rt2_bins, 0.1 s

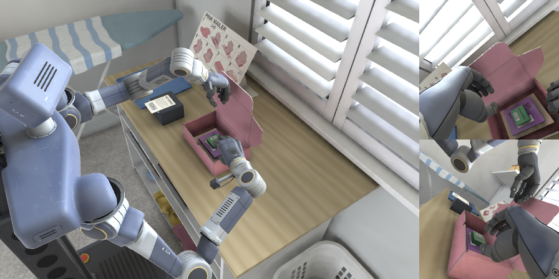R 520 -55 883, 11 63 -77, 14 75 64, 25, tips 15 27 124, 21 67 125, 4 67 125, -12 68 122, -27 69 109. L 584 54 1008, 6 0 -100, -100 0 -6, 19, tips 16 -31 123, 21 -64 124, 4 -67 125, -13 -68 121, -27 -70 110. Base. Camera 86 -719 1773, 35 60 -72, 86 -52 -1

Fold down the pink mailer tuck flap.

0 131 146 127 128 128 128 187 128 128 128 128 128 128 128 128 128 128 128 128 128 128 128 130 127 138 127 127 128 215 128 129 129 128 128 128 128 128 128 128 128 128 128 128 128 128 128 128
